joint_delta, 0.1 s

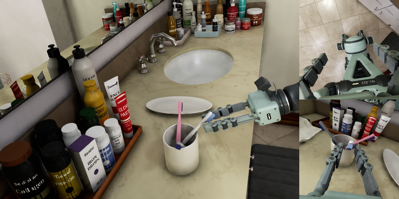R joints 148 3 111 132 135 68 46, 444 -597 131, 85 -44 -28, -46 -89 -1, 32. L joints 143 23 -97 93 139 -102 72, 394 26 249, 0 0 -100, 0 -100 0, 116. Torso joints 240. Camera 757 -136 559, -27 -81 -53, -91 39 -13

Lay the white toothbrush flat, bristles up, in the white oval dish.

R494507505487501499502468
